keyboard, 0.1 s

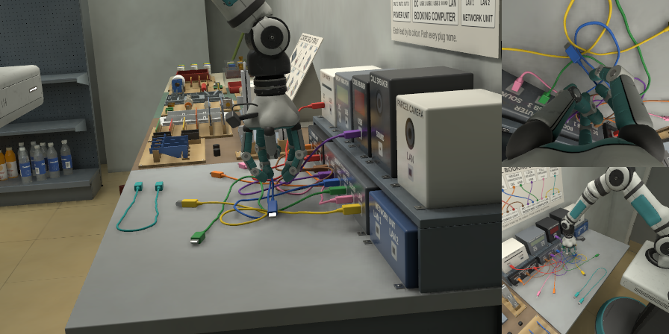R 26 311 1250, 0 100 0, 17 0 99, 37, tips 0 28 100, 22 -7 146, 15 21 147, -15 21 147, -21 -7 147. Base. Camera 379, -2 23 97, 100 7 0

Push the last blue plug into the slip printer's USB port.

> x7 middle -1 -1 0 ring 2 -1 0
